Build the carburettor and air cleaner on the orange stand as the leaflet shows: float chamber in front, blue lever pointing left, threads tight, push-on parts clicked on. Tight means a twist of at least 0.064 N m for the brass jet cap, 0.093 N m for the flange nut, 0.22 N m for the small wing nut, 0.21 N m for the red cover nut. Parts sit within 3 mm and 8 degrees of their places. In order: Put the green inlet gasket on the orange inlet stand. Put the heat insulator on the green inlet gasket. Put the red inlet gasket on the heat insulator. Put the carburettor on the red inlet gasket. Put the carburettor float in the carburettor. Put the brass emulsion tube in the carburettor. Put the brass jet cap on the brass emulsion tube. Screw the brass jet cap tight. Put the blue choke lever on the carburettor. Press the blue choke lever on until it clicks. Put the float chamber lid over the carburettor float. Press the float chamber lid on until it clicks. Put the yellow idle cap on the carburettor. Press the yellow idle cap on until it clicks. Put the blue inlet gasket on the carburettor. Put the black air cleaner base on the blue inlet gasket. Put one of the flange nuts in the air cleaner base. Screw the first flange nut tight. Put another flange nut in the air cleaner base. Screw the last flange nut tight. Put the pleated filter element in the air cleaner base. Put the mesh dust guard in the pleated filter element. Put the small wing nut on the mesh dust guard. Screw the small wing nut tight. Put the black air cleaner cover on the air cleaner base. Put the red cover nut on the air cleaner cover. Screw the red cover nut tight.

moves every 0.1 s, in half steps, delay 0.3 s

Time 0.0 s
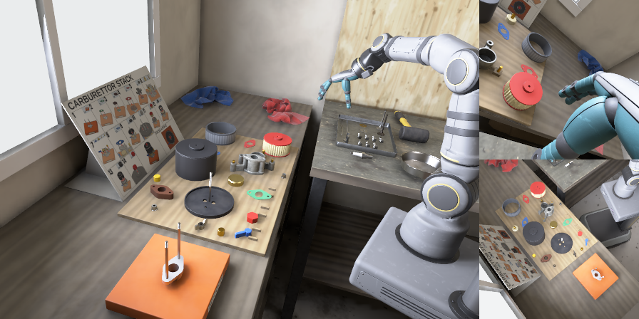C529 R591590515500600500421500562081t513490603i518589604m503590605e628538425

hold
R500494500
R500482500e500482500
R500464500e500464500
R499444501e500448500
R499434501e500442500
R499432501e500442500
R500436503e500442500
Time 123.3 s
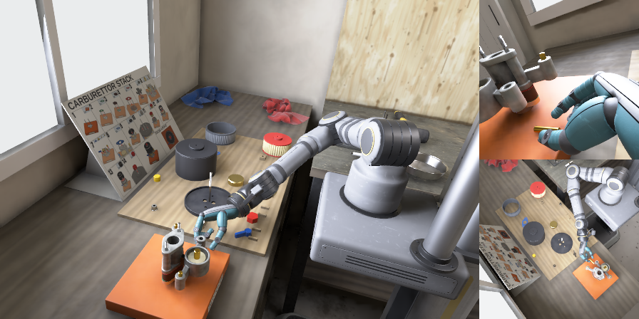C529 R497641397484542411402500518010t513523604i513555605m505537563e587601485

R501506502e506508498
R499506503e503508497
R499506503e503510497
R500506500e503510497
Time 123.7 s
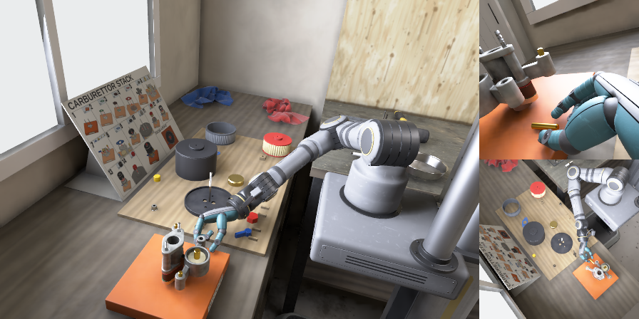C529 R497642397484543411402500518010t513523604i513555605m505537563e589605484

Re503508497
hold
R498500501
Rt498500500
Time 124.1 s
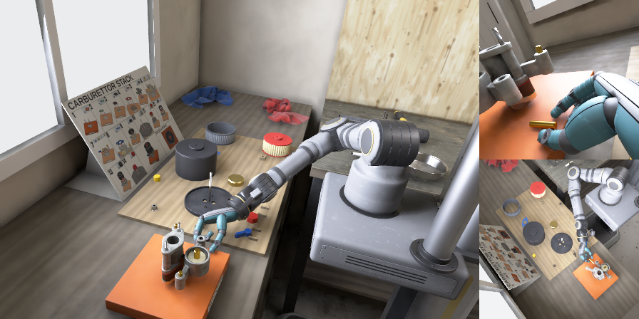C529 R497643397484542411402500518010t514523605i514555605m506537563e589606484

Ri498499500
R500500500t497500500
hold
hold
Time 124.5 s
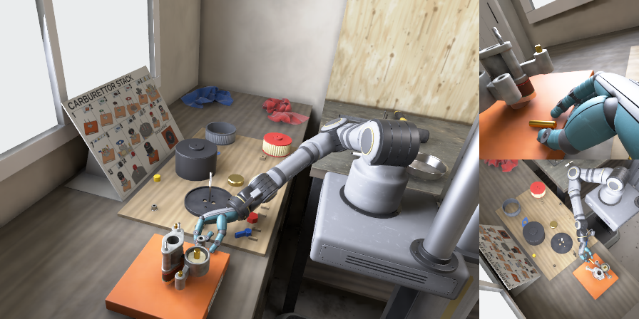C529 R497643397484542411402500518010t514523605i514555605m506537563e589606484

Rt498503500i499496500
R499500498t499505500i500494500
hold
Rt499506499i500492499
Rt499506500i500490499
hold
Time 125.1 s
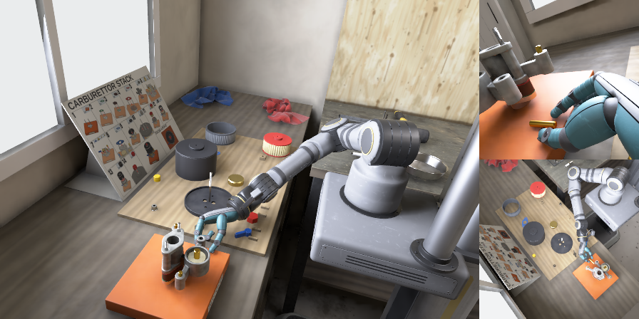C529 R498643397484543411402500518008t514525605i514556606m506536561e590606484

Rt499505500i500490499
Rt499506499i500491498
Rt499504499i500495499
Rt499507498i501491498m500501499
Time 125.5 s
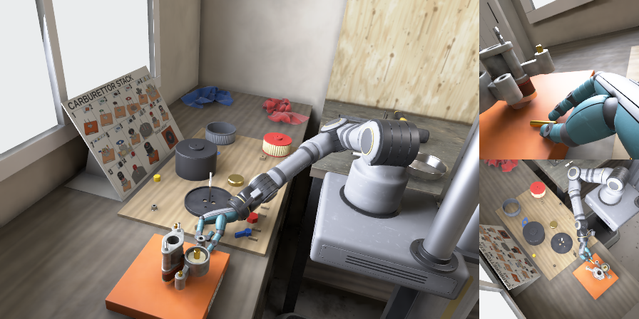C529 R498643397484543411402500518000t514530605i514549606m506536562e589606484

Rm500500498
Rt499508498i501490497m500500497
hold
Rm500500497
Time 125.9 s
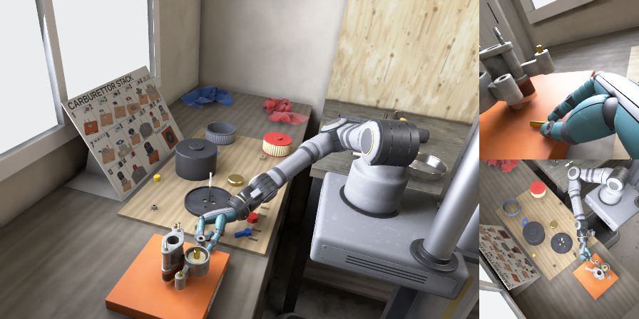C529 R498643397484543411402500518000t514532605i514547607m506536561e589606484

R498504501500502500500
Ri501495498
Rt502507498i501492498m500500497
R500504500500500500500t502508497
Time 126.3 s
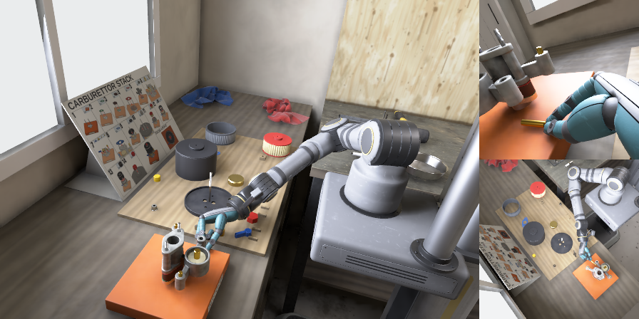C529 R497642397484542411402500518000t511534605i514544606m506537559e589606484

Ri501491497
Rt501509497m500500497
hold
R499500498t501504498i501495498m500499500
R499498498t501497499i500503499m499499503
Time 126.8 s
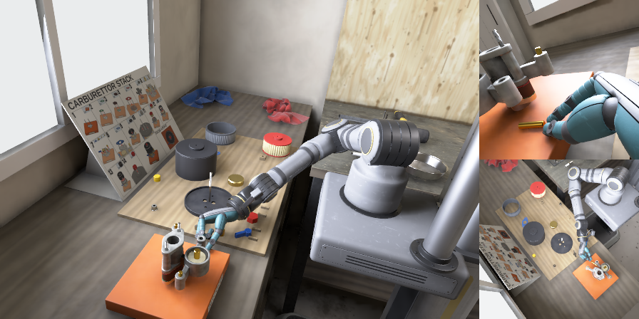C529 R497643397483542411402500518000t512533605i514545606m506537557e590607484

Rt500491500i499509500m499500505
Rt500491500i499510500m499499504
hold
hold
R499500496500496500500
